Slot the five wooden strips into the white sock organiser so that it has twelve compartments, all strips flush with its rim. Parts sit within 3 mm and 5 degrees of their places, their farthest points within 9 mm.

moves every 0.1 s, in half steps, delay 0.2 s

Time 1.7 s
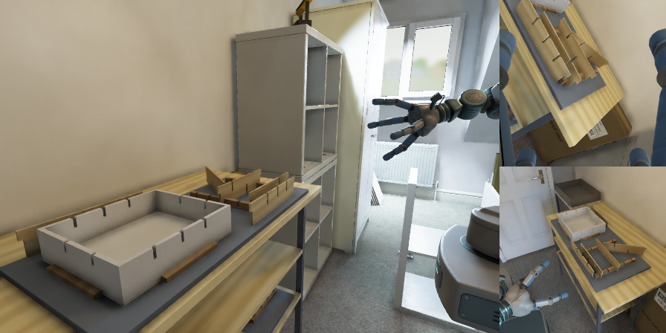C513 R605524477405529506504492600160t500407658i593500658m500593658r407500658e679476422

hold
R500494500
R500480500e500482500
R500464500e500464500
R500454500e499456498
R500452500e498458496
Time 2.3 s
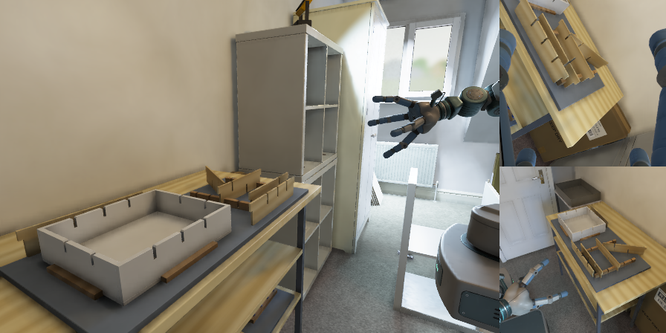C513 R605521477405529506504492600160t500407658i593500658m500593658r407500658e679474422

R500456500e499460498
R500462500e500460500
R500466500e501460502
R500476500e503464505
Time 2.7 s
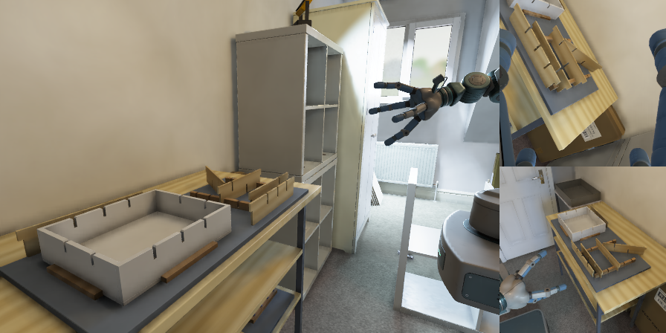C513 R605511477405529506504492600160t500407658i593500658m500593658r407500658e679465422

hold
hold
hold
hold
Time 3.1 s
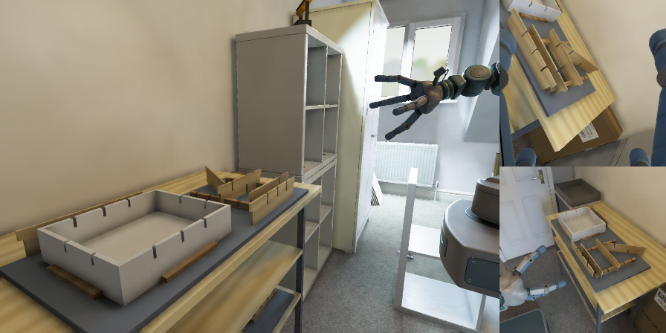C513 R606507477405529506504492600160t500407658i593500658m500593658r407500658e679458423

hold
R500494500t500509500i491500500m500491500r509500500
R500488500t500512500i488500500m500488500r512500500
Rt500511500i489500500m500489500r511500500
Rt500511499i490500499m500490499r510500499
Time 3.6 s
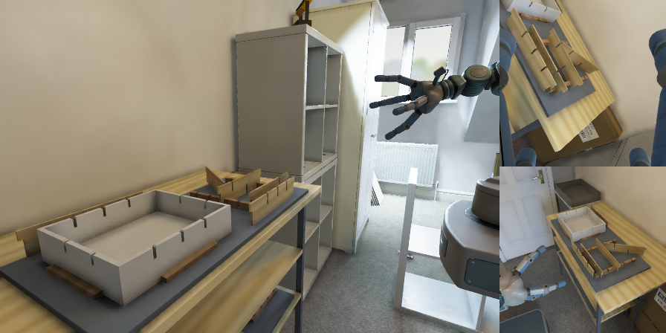C513 R605506477405529506504492600160t500409658i591500658m500591658r409500658e679458422

Rt500511500i489500500m500490500r511500500
Rt500511500i489500500m500489500r511500500
Rt500512500i489500500m500489500r511500500
Rt500511500i489500500m500489500r511500500
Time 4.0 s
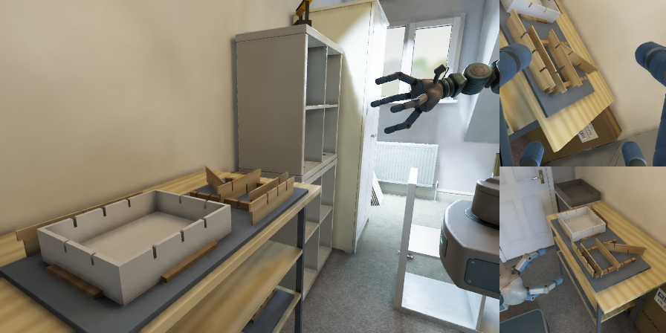C513 R606505477405529506504492600135t500424658i578500658m500578658r422500658e679458422

Rt500511500i489500500m500489500r511500500
Rt500512500i489500500m500489500r511500500
Rt500512500i489500500m500489500r511500500
Rt500512500i488500500m500488500r512500500
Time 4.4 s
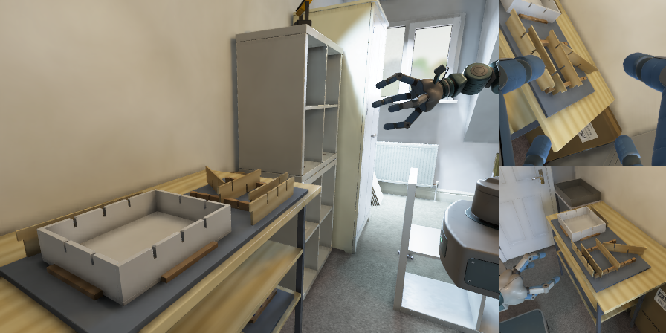C513 R606505477405529506504492600105t500440658i563500658m500564658r437500658e679458422

Rt500512500i488500500m500488500r512500500e492496502
Rt500512500i488500500m500488500r512500500
Rt500513500i487500500m500487500r513500500
Rt500506500i487500500m500487500r513500500
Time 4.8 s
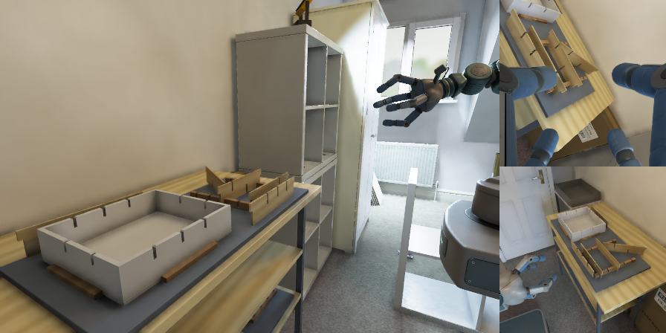C513 R606505476405529506504492600076t500455658i550500658m500550658r450500658e678458422

R500498500i496500499m500496499r504500499
Rt500509497i488500496m500488496r512500496
Rt500502499i498500499m500497499r502500499
Rt500509497i485500496m500485496r515500496
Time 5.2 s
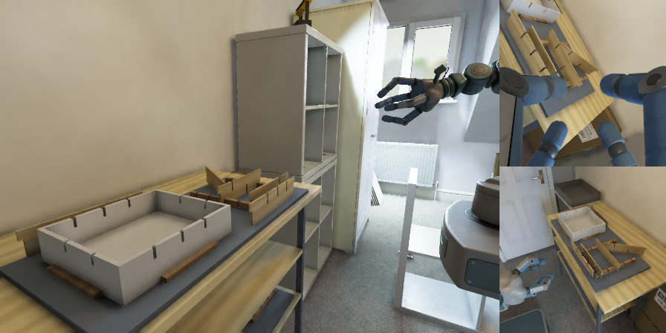C513 R606505477405529506504492600052t500465658i536500658m500537658r464500658e678458422

Rt500514494i476500490m500476490r524500490 B500500502
Rt500518492i472500487m500472487r528500487 B501500508
Rt500492503i510500504m500510504r490500504 B501500517
Rt500485507i520500509m500520509r480500509 B502500526
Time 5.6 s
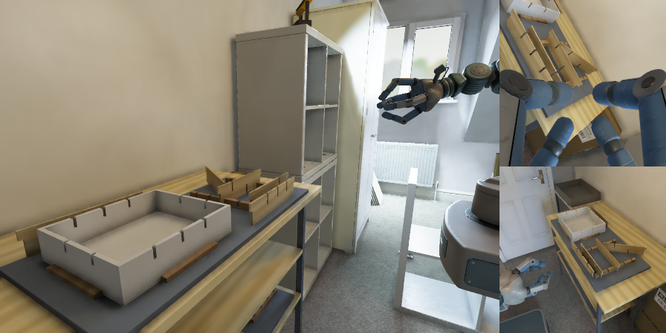C513 R605505477405529506504492600026t500476654i522500653m500522653r478500653e678458422

R497500499 B503500533
R497500499t500495502 B503500539
B504500546
B504500553
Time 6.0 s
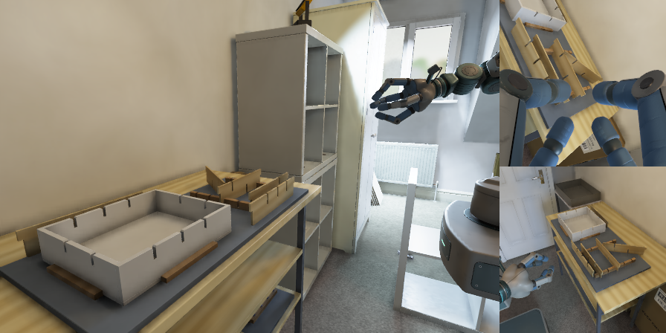C513 R598505474404529499497492600040t500469657i529500656m500529656r471500656e674458425

B505500559
B505500564
R497500499 B506500568
B506500572
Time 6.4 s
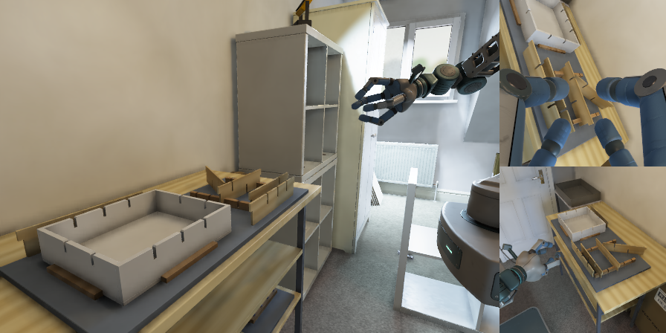C513 R582505465406529484481492598044t500468658i532500657m500532657r468500657e665458429

B506500576
B506501579
B507501580
B507501580
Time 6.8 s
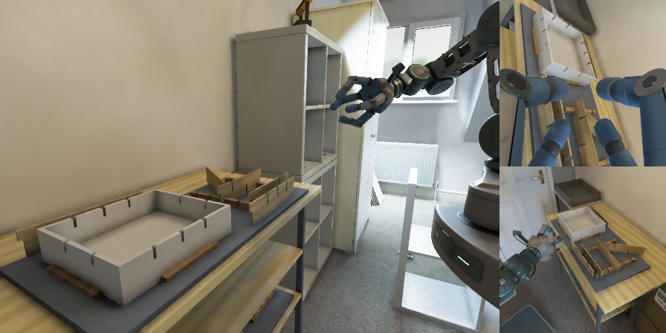C513 R562505449412529463460492591044t500468658i532500657m500532657r468500657e652458432

B507501580
B506501580
B506501579
B506501576
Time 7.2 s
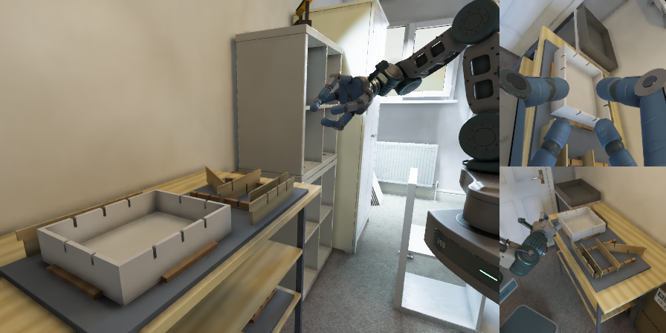C513 R545505427423529443438492578044t500468658i532500657m500532657r468500657e636458432

B506501572
B506500568
B506500564
B505500559
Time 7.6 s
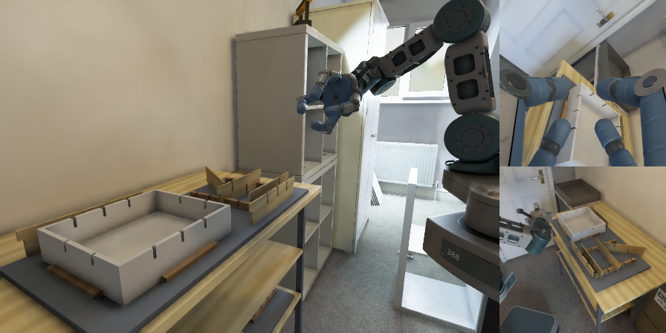C513 R535505402439529426422492562044t500468658i532500657m500532657r468500657e622458429

B504500553
B503500547
R501500502 B503500540
B503500532
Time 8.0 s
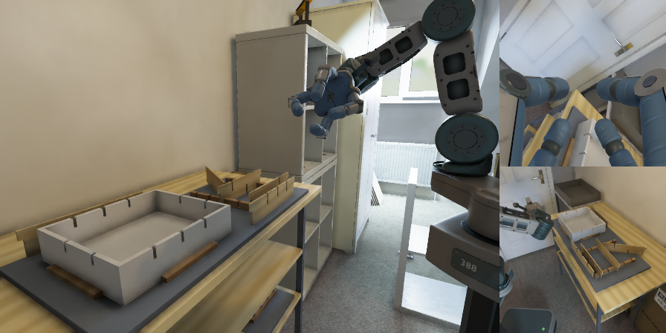C513 R531505381454529416412492546044t500468658i532500657m500532657r468500657e611458424

B502500525
B501500517
R501500502 B501500509
B502500501
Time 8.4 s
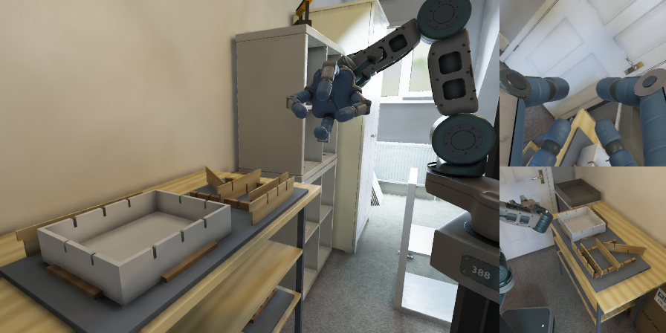C513 R531505371462529412407492537044t500468658i532500657m500532657r468500657e606458421

B505500492
B511500480
B517500469
R497500499 B523499459
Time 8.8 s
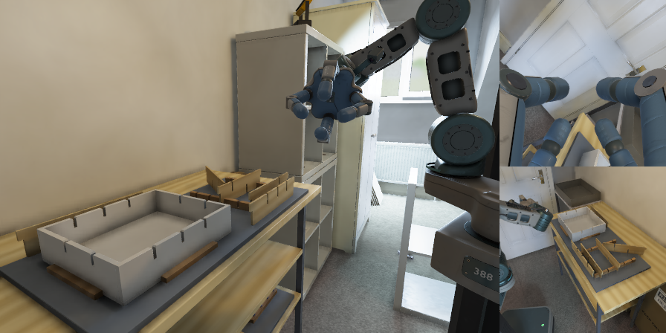C513 R530505368464529411407492536044t500468658i532500657m500532657r468500657e605458420

B528499451
B533498444
R500500500 B537498438
B541498432
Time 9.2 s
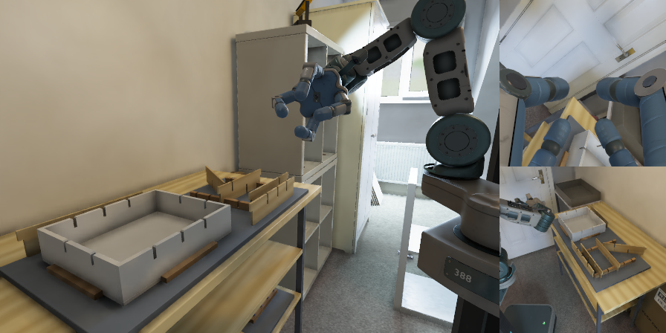C513 R521505375453529416412492546044t500468658i532500657m500532657r468500657e601458417

B543497428
R498500501 B545497424
B546497423
B546497423
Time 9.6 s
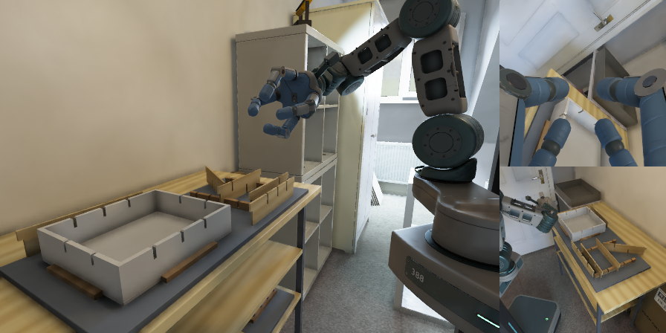C513 R509505387439529426421492561044t500468658i532500657m500532657r468500657e595458414

B545496423
B544496426
B542497432
B539497438
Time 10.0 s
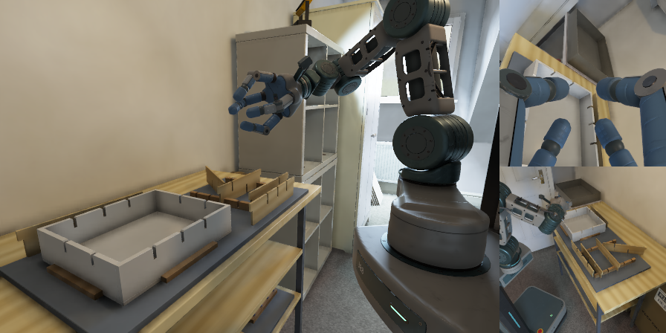C513 R496505410422529445441492580044t500468658i532500657m500532657r468500657e586458413

B535498442
B531498450
B526498458
B520499467
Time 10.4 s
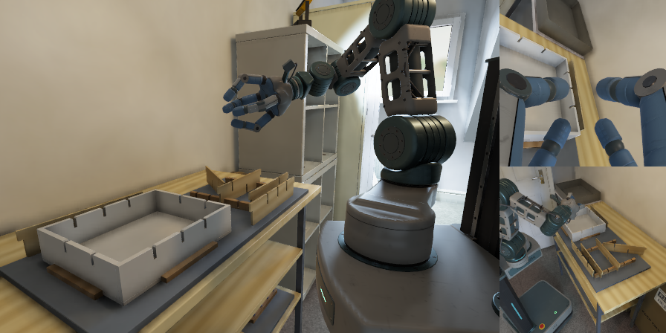C513 R490505428412529462459492591044t500468658i532500657m500532657r468500657e579458413

B514499478
R501500497 B508499487
R499500498
hold
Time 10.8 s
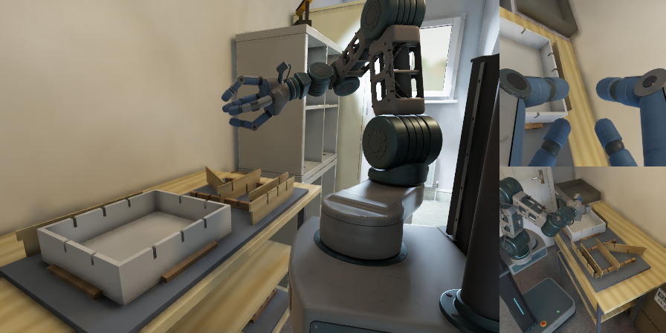C513 R488505439409529472468492595044t500468658i532500657m500532657r468500657e575458413

hold
hold
B500500500
R499504503502500499500
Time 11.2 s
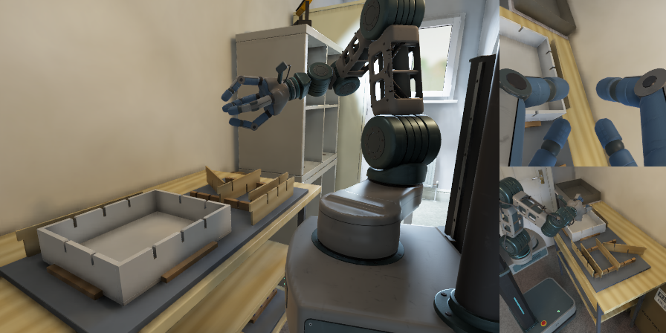C513 R488505439408529473469492595044t500468658i532500657m500532657r468500657e575458413

R497514508504502494500
R494534520509502487500
R493554532516504477500e480496501
R495572545522506467500e469492495
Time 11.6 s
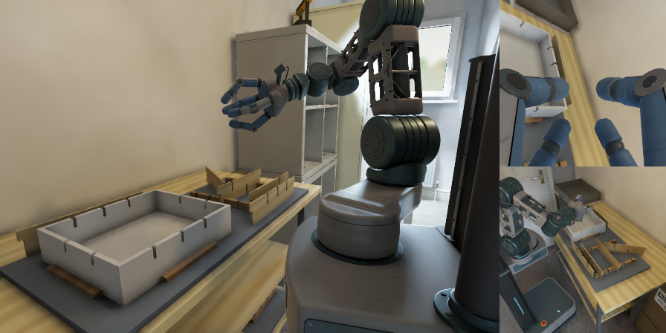C513 R487507441409533474470491595044t500468658i532500657m500532657r468500657e574458413

R501584553525506459500e465492492
R511592557524506453500e460494490
R525594557524506449500e452494483
R536592552523506442500e448496474
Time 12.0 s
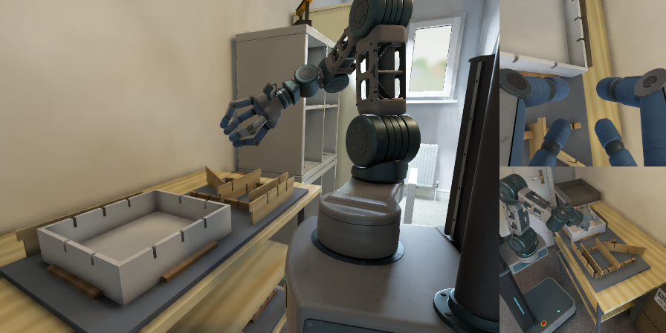C513 R487525451420557484469483594044t500468658i532500657m500532657r468500657e569456413

R547580542520506440500e444498467
R554564530514508442500e442500461
R557550513509510445500e442502457
R558538497504510447500e444504452
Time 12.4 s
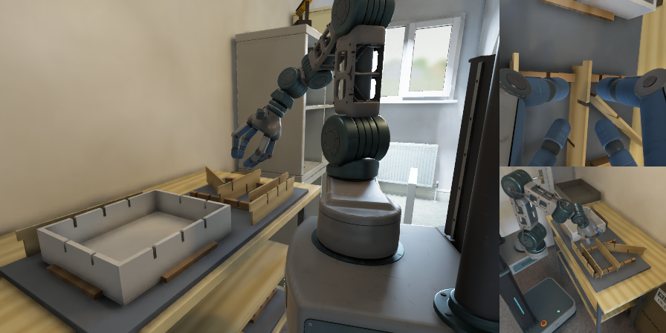C513 R497544462449586498466482592044t500468658i532500657m500532657r468500657e558456410

R556524482502510453500e450506451
R549512472499512461500e456506450
R542506467497512466500e461506456
R533502467496510473500e468506465
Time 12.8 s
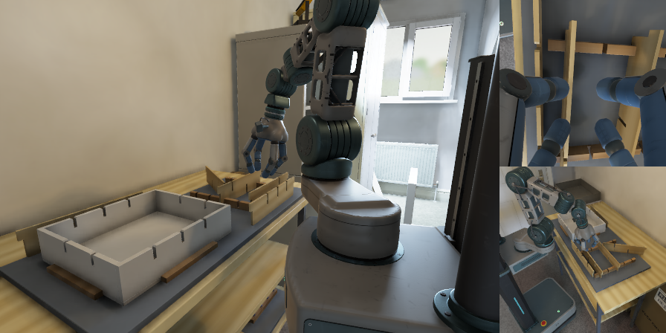C513 R510552461482598502468492594044t500468658i532500657m500532657r468500657e547456400

R525500473495506480500e476506474
R516500481497504488500e485504483
R506500490499502494500
hold
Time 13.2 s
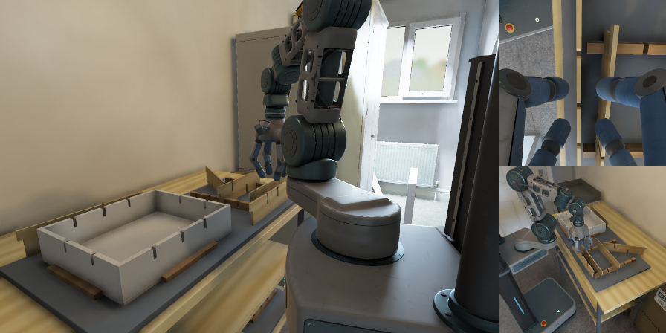C513 R517552454498600500473500596044t500468658i532500657m500532657r468500657e540458392

hold
Rt500502500i499500500m500499500r501500500
R498504501t500512500i488500500m500488500r512500500
R498510501t500507498i490500497m500490497r510500497
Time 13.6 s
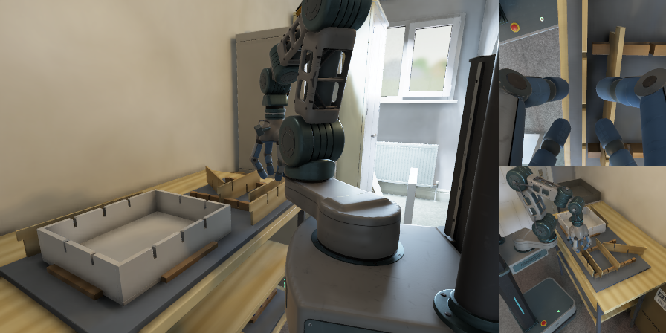C513 R517552453500600500473500596044t500468658i532500657m500532657r468500657e539458391

R501514502t500504500i497500500m500497500r503500500
R501512502t500504500i496500500m500496500r504500500
R500512500500502500500t500503500i498500501m500498501r502500501
R498512501t500503500i497500501m500497501r503500501
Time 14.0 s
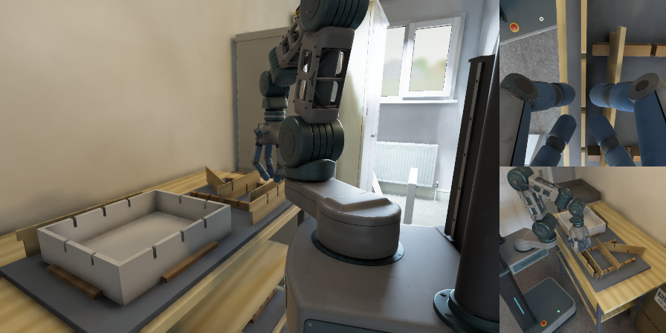C513 R517554454500600500473500596029t500476657i524500656m500524656r476500656e539458392

R498512501t500508497i490500496m500490496r510500496
R500512500t500516492i477500487m500477487r523500487
R500512500t500503499i495500498m500495498r505500498
R499514503t500493503i508500504m500508504r492500504
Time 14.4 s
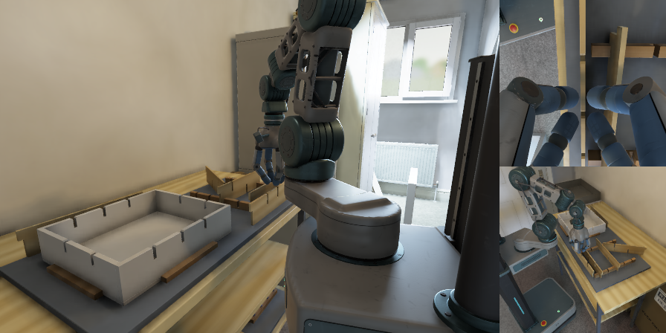C513 R517557454500600500474500597014t500484656i517500655m500517655r483500655e538457394

R499518503t500492504m500509505r491500505e461496506
R500522500e433494499
R496522497e438496501
R499520498e459498506
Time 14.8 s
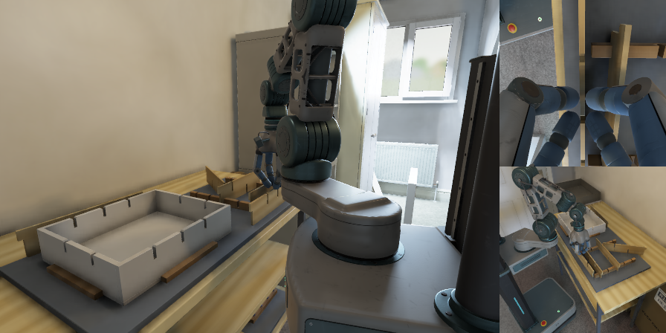C513 R517561454500600500474500597018t500481657i519500656m500519657r482500657e534457396

R503516501e477498507
R502512499e487498506
hold
R500502500
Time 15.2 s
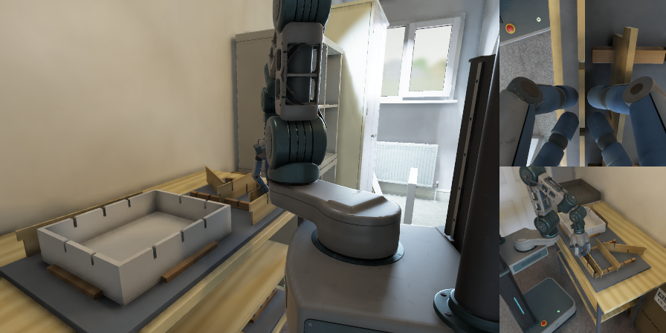C513 R517564454500600500474500597020t500480657i520500657m500520657r481500657e525456397

hold
hold
Rt500505500i496500500m500495500r504500500
hold
Rt500505500i496500500m500495500r505500500
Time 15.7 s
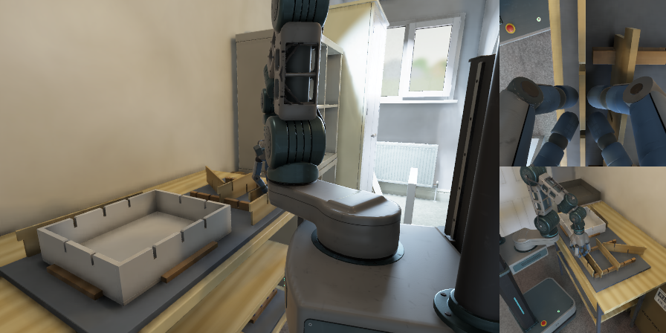C513 R517565454500600500474500597020t500480657i520500657m500520657r481500657e524456397

Rt500501500i496500500r505500500
Rt500499500i501500500m500500499r502500500
Rt500510495i486500493m500485492r513500493
Rt500520489i473500483m500471482r527500482
Rt500525483i464500473m500463472r536500472
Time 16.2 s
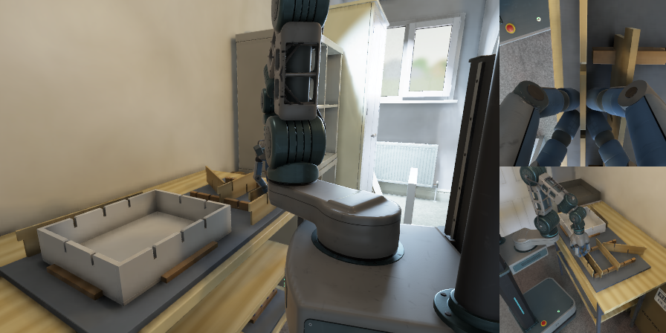C513 R517565454500600500474500597013t500484658i516500658m500516658r485500658e524456397

Rt500523484i466500474m500465473
R500500500i467500475m500466474r534500474
R500502500
hold
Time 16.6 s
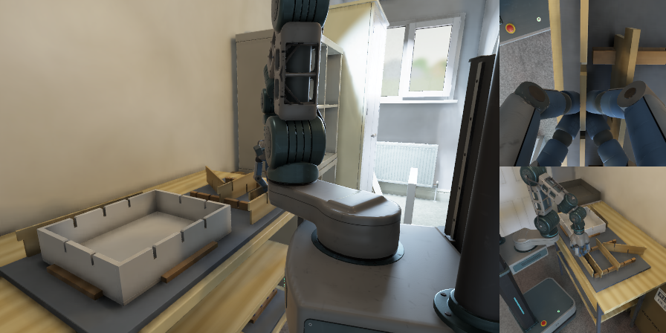C513 R517565454500600500474500597006t500488656i513500656m500513656r488500656e524456397

hold
R500500500
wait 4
R500484500e491500486
R500464500e486502471
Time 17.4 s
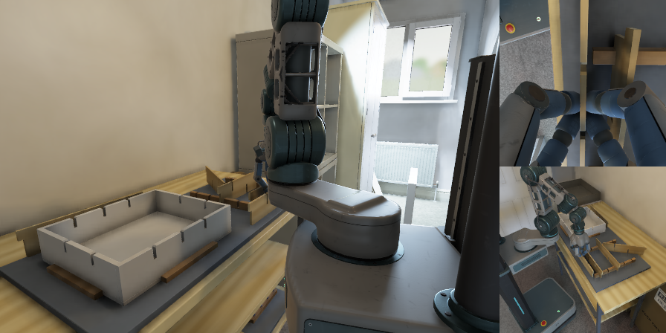C513 R517566454500600500474500597006t500488656i513500656m500513656r488500656e524456398

R499448498
R500434500
R496418500t500522486
R483410497499496498500
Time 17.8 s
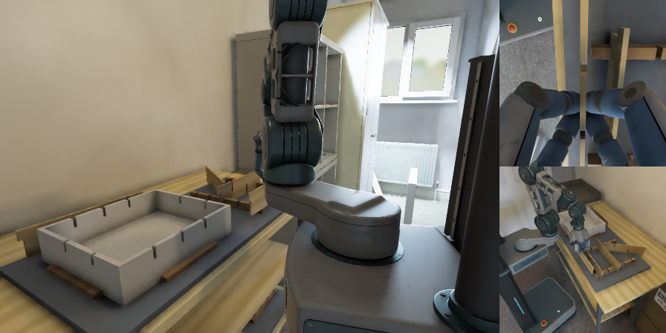C513 R517559454500600500474500597006t500488656i513500656m500513656r488500656e522456392

R454428491499474498500
R422454484500450500500
R404480479500428500500
R401494479498416501500
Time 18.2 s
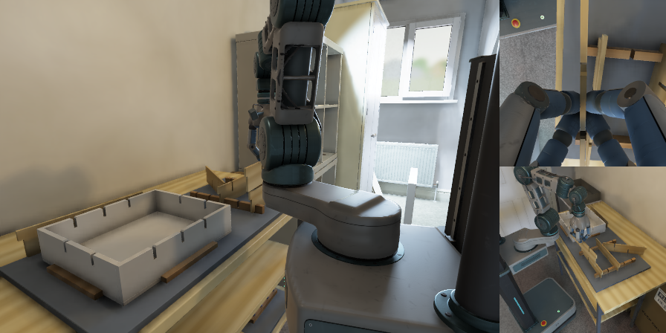C513 R510541452501600500462500592006t500488656i513500656m500513656r488500656e523458384

R404500479498410501500
R409500481499408503500
R415500479501408502500
R419500474501410502500
